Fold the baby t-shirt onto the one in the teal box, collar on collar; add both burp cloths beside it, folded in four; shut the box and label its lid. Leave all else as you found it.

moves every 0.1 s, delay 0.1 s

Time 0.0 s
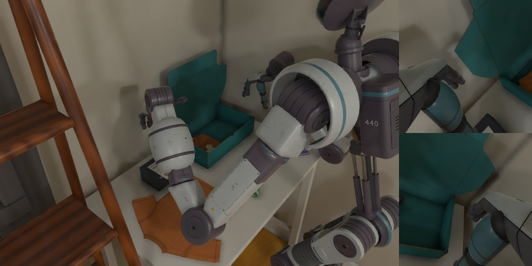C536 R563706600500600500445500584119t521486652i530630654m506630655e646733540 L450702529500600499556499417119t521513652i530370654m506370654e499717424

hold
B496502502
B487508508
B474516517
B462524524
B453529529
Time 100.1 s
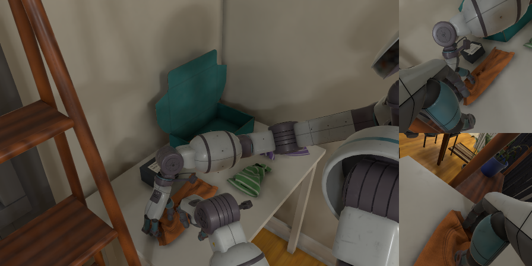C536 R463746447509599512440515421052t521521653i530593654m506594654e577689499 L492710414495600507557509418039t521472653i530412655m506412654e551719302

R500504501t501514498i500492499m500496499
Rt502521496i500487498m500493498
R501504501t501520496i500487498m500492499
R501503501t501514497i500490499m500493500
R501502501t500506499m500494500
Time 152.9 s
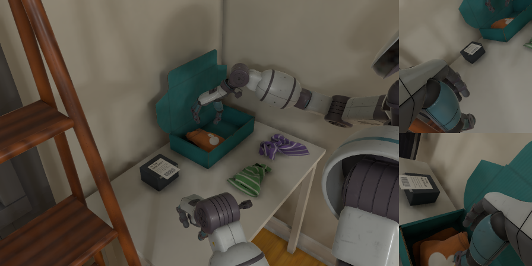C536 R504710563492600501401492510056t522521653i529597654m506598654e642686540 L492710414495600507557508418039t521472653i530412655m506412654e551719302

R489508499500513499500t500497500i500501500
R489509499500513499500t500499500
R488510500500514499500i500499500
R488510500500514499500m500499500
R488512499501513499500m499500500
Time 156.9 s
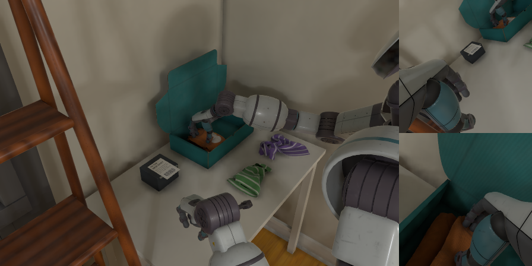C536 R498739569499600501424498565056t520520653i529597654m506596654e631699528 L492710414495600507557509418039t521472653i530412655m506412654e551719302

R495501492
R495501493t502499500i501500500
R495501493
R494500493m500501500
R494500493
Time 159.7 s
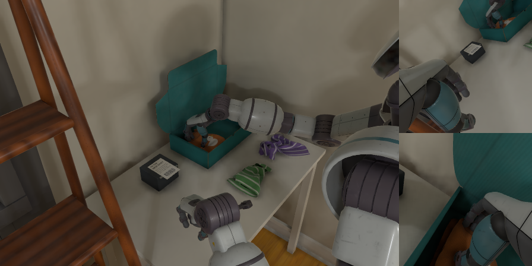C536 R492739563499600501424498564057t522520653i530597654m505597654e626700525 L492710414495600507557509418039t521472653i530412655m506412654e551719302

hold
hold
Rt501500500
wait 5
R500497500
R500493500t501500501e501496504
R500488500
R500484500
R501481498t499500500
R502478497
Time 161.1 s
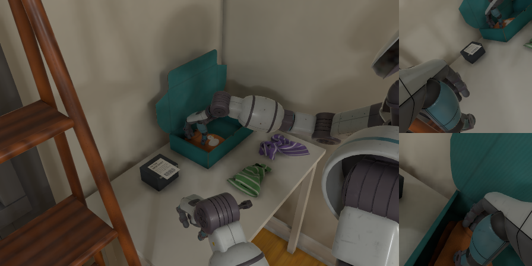C536 R492734563499600501424498564057t522519654i530597654m505597654e626698527 L492710414495600507557509418039t521472653i530412655m506412654e551719302

R504474493
R507471489
R510469483
R511470479
R512474477e505497505
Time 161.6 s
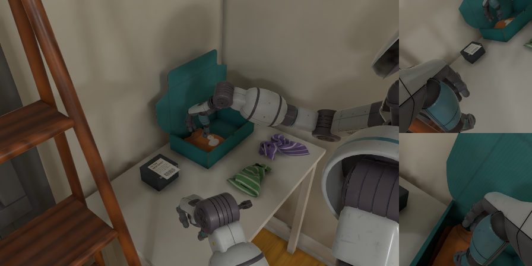C536 R495720558498600501424498565057t521519654i530597654m505597654e627696529 L492710414495600507557509418039t521472653i530412655m506412654e551719302

R513480476t500501499e506498504
R513486474i500499500m500499500e506501501
R512489472499500499500t500501500
R513491470t500503500i499498500
R514491467t500501500m500499500
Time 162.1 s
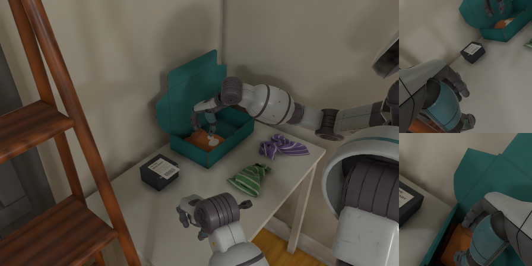C536 R501710544498600501424498565055t522520653i530596654m505596654e631696530 L492710414495600507557509418039t521472653i530412655m506412654e551719302

R515492464t500503500i500498500
R515493462499500499500t500499500i500499500m500499500
R515494459t500499500
R516494456t500499500m500499500e499507493
R516495453e497507492
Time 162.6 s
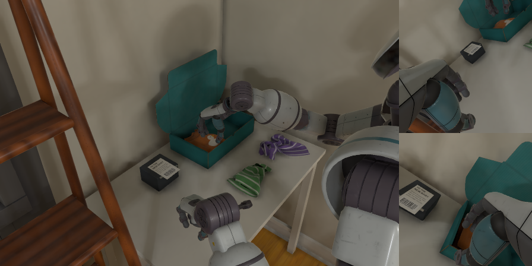C536 R509706525499600501424499565052t522522653i530594654m505595654e632701526 L492710414495600507557508418039t521472653i530412655m506412654e551719302

R517496451t500501500m500499500e495509489
R518497449499500499500t500503500i500498500e493511486
R518498449t500501500i500499500e491511485
R515499456e491510486
R511500467e492508489
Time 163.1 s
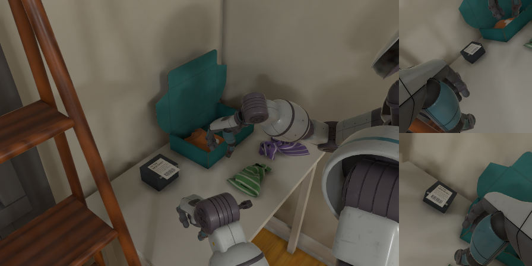C536 R517703499499600500424499565050t522523653i530593654m505594654e630706521 L492710414495600507557508418039t521472653i530412655m506412654e551719302

R506500482
hold
hold
hold
R501503502499498498500
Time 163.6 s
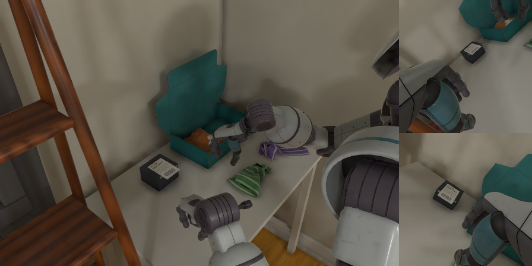C536 R520703489500600500424500565050t522523653i530593654m505594654e628708518 L492710414495600507557509418039t521472653i530412655m506412654e551719302

R503506504498495496500
R505511507498492493500m500499500
R506514508498489492500t500501500
R507515509497488492500t500503500i500498500
R508514509497489492500t500501500i500499500m500499500
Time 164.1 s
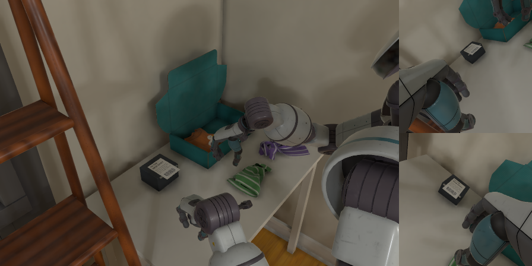C536 R522707492508600498417508556050t522523653i530593654m506593654e631707520 L492710414495600507557509418039t521472653i530412655m506412654e551719302

R507514509497489491500t500503500i500498500
R507515509497488491500t499500500i501500500
R507515509497488491500t500499500
R507515509497489492500t500499500
R507515509497489492500
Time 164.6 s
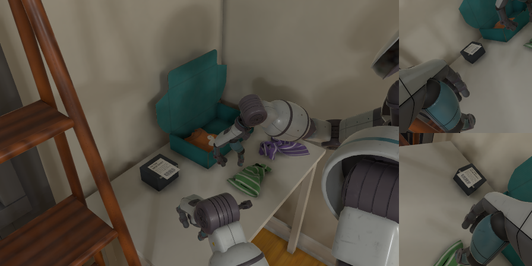C536 R528716497527596496410526534047t521524653i530591654m506592654e636704525 L492710414495600507557509418039t521472653i530412655m506412654e551719302

R508516509496489491500i499500500m500499500
R508515508497489491500
R507515508497489492500t500501500i500499500
R507515508497489492500t500504500i500498500
R507514508497489492500t500501500i500499500
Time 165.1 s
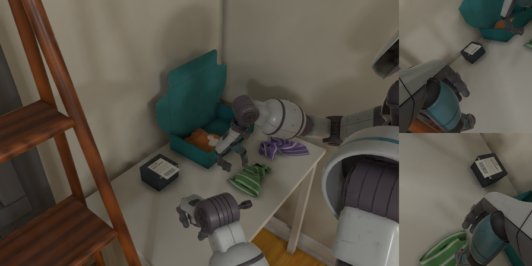C536 R532723501540591497410540515047t521524653i530591654m506591654e637702527 L492710414495600507557509418039t521472653i530412655m506412654e551719302

R506512507498491493500
R504509505498493495500
Rt500499500
R501501501
R500500500500500500500
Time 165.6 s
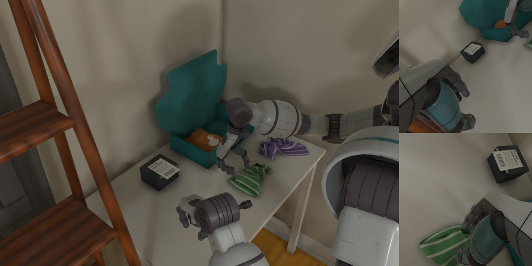C536 R535728504550587499413550500045t521525653i530590654m506591654e636700528 L492710414495600507557508418039t521472653i530412655m506412654e551719302

R500500500
R500500500i500501500
R500503500
R500506500t500498500i500502500m500502500
R500510499i500502500
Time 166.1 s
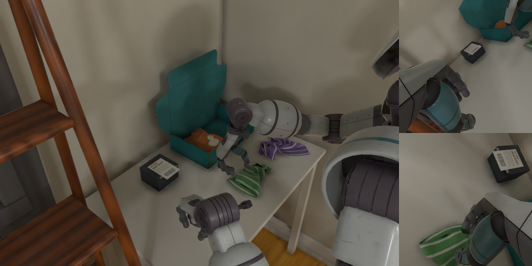C536 R535730504550587499413550500046t521525653i530591654m506592654e637700528 L492710414495600507557509418039t521472653i530412655m506412654e551719302

R500512499
R500514499t500497500i500502500m500502500
R499514500t500498500i500502500
R500514500
R501513500
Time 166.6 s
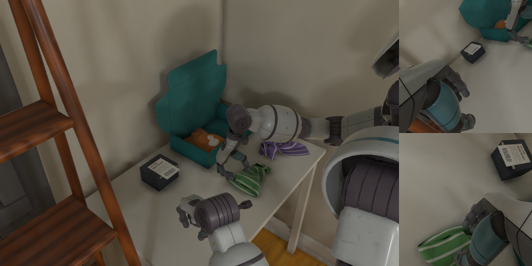C536 R535736504550587499413550500052t521522653i530594654m505594654e638702527 L492710414495600507557509418039t521472653i530412655m506412654e551719302

R502510500
R502507500
R501504500
hold
hold
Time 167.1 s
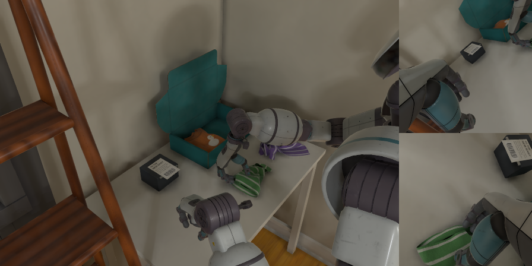C536 R536740504550587499413550500051t521523653i530594654m506594654e640703526 L492710414495600507557509418039t521472653i530412655m506412654e551719302

Rt500501500i500499500m500499500
hold
Rt500502500
R501500500t500501500
Rt501506500i500496500m500498500
Rt500501500i500499500m500499500
Rt500502500i500499500
Rt500509498i500494499m500497499
Rt500501500i500499500m500499500
R501500500t500500501i500498500m500496500
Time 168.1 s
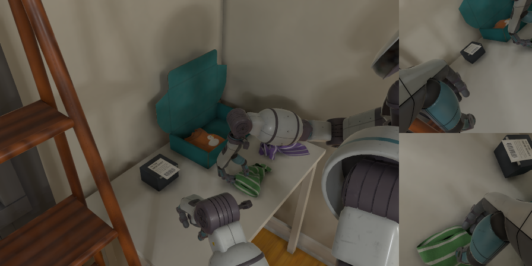C536 R536740503550587499413550500039t522530652i530588654m506591654e640703526 L492710414495600507557509418039t521472653i530412655m506412654e551719302

Rt500502500i500498500m500499500
Rt500499500i500500501m500500501
Rt500501500i500498501m500498501
Rt500501500i500499500m501500500
R501501500t501510498i500494498m500497499
Rt500501500i500498500m500497500
R500500500t500504500i500496500m500497500
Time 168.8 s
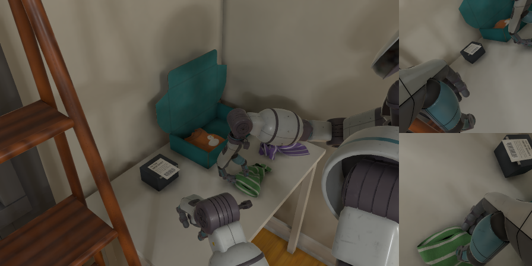C536 R536740503550587499413550500034t522533653i530585654m506588654e640703526 L492710414495600507557509418039t521472653i530412655m506412654e551719302

Rt499496501i500501500m500500501
Rt499499500i500499500m500497500
Rt500503500i500497500m500498500
R501500500t501512498i500492499m500496499
Rt500501500i500499500m500497500
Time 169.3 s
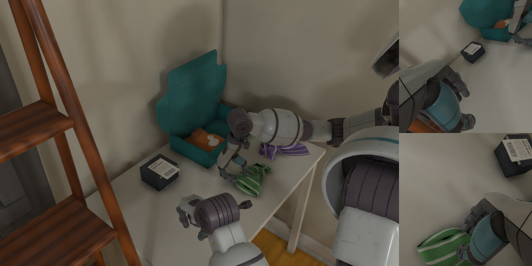C536 R536740503550587499413550500030t521534653i530583654m506584655e640703526 L492710414495600507557509418039t521472653i530412655m506412654e551719302

Rt500499500i500499500m500499500
Rt500506499i500495499m500497499
Rt501516496i500489497m500494498
Rt502520494i500487496m500493498
Rt501515495i500491497m500494498
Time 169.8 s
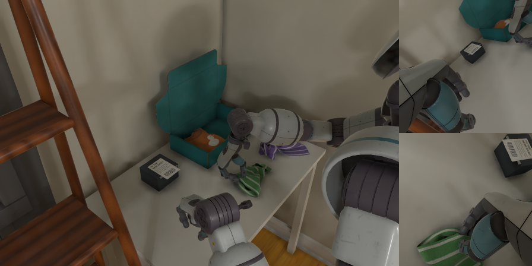C536 R537740503550587499413550500006t523548650i530571652m506578653e641703526 L492710414495600507557509418039t521472653i530412655m506412654e551719302

Ri500493498m500496499
Rm500497499
Rt501510497i499491498m500497500
Rt501511496m500497499
Rt501512496i500490497m500496499
Ri500489496m500496499
Rt501513495
Rm500496499
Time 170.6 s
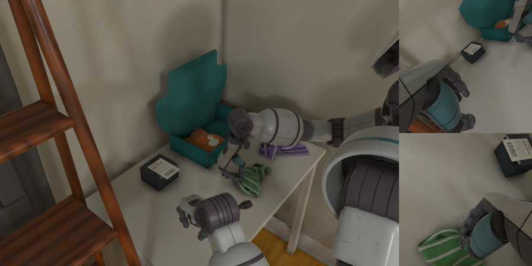C536 R537740503550587499413550500000t523551650i530570653m506571652e641703526 L492710414495600507557509418039t521472653i530412655m506412654e551719302

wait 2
R500496500t501514495i500488496
R500490499
R500484498
R500480498t501515495m501496499
R498478497500501502500i499488496e497493505
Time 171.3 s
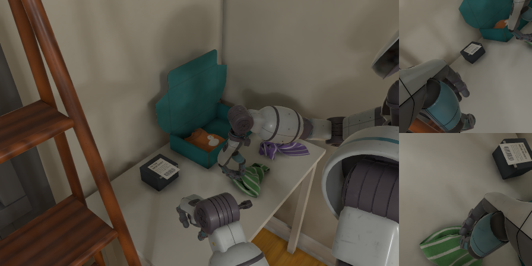C536 R537735503550587499413550500000t523551651i530570653m506571652e640703526 L492710414495600507557509418039t521472653i530412655m506412654e551719302

R497478497500502504500i499487496
R497478496500503505500t501515494i499486495m500495498
R497479496500503505500t501516494
R495479495500503505500
R493480494500503505500i499486495
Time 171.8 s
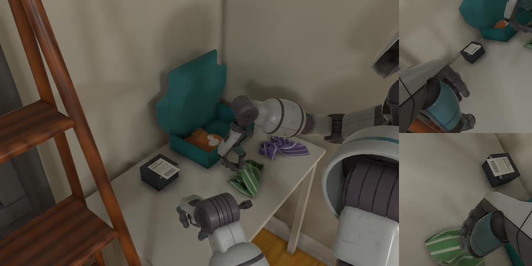C536 R535724501543590498410543504000t523551651i530570654m506570653e639700528 L492710414495600507557509418039t521472653i530412655m506412654e551719302

R492480493500502505500
R492480493500502505500t501517493
R493484494500502504500i500485494m500495498
R494489495500502503500
hold
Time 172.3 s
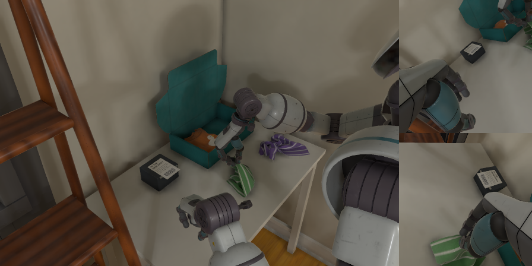C536 R530714498535594497407535508000t523551651i529570654m506569653e636700528 L492710414495600507557509418039t521472653i530412655m506412654e551719302

R499498499
hold
hold
hold
hold
hold
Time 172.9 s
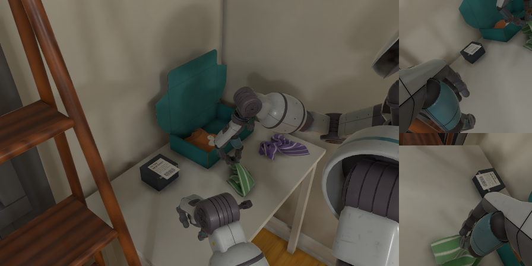C536 R530713497534594496406534509000t523551651i530570654m506569653e635699528 L492710414495600507557509418039t521472653i530412655m506412654e551719302

hold
hold
hold
R499495499501501502500 L501500503502500498500t500501500m500499500
R499490499501503504500 L502500506503499495500t500502500i500499500
R499483498501504506500 L503500510504498492500m500499500
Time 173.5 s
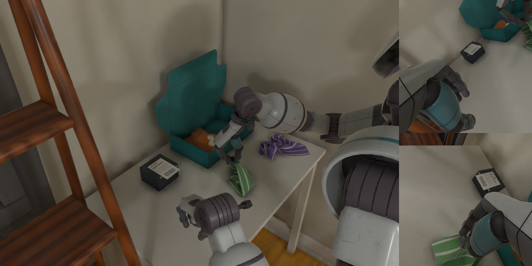C536 R529713497533594497406533509000t523551651i530570654m506569653e635699528 L493710415496600508557509418040t521472653i530412655m506412654e551719302

R498480498501506507500 L503501513506498490500i500499500m500499500
R498477498502506508500 L502500514507498489500t500501500i500498500m500498500
R498477498502506508500 L502500514507497489500t500501500
R497477498502506508500 L503500514507497489500t500502500i500498500
R497477498501507508500 L503501514506498489500m500499500e503511519
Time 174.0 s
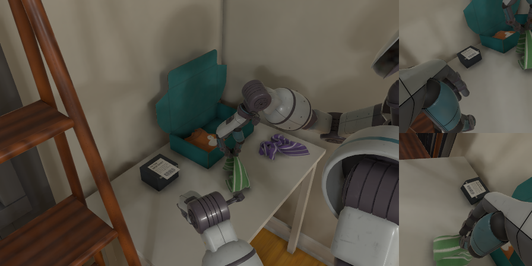C536 R528701496519598497404519521000t523551651i530570654m506569653e635699528 L495710423515597519562506422044t521474653i530409655m506409655e552724311

R497477498501507508500 L502501514506498488500t501502500i500499500m500498500
R497477498502506509500 L501501514507497489500m500499500
R497476498502506509500 L501501514507497489500t500502500i500498500m500498500
R498476499502506508500 L502501513507498489500m500499500
R497476499503505509500 L501501513508498490500t500502500m500498500
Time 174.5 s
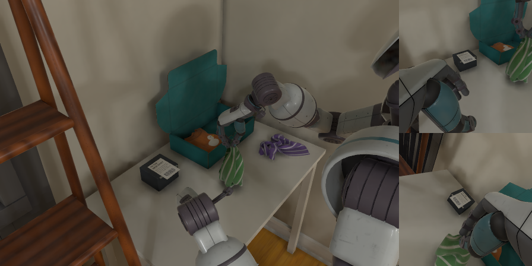C536 R525690495504600499405505531000t523551651i530570654m506569653e633699528 L497711430532590530566502425048t521476653i530408655m506408655e554728319

R497476498503504509500 L501501513509497491500i500499500
R497476498504504510500 L501502513509497491500t500502500i500499500
R496475499505504510500 L501501514509497491500i500499500m500499500
R496476499505503510500e495494504 L500502514509497491500i500498500m500499500e517509519
R495476499504503510500e495494504 L500502514510496492500t500501500
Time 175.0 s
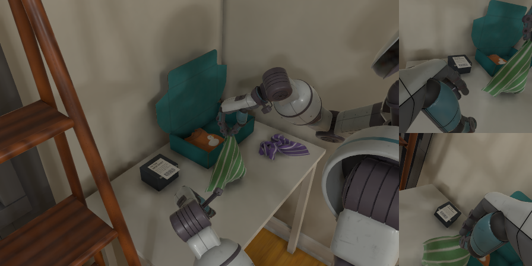C536 R523675495486599507409484539000t522551651i530570654m506569653e630697529 L499711439547576546569500428053t521479653i530406655m506405655e561734329

R495476500504504510500 L500502514510497492500t500502500m500499500
R496475500504504510500 L500502513509497492500
R495474499505503510500 L499501513509497491500i500499500m500498500
R494476499505503510500 L499502514509497491500e512503507
R494476501504504510500 L499502514510497491500t500502500i500498500m500498500e506499496
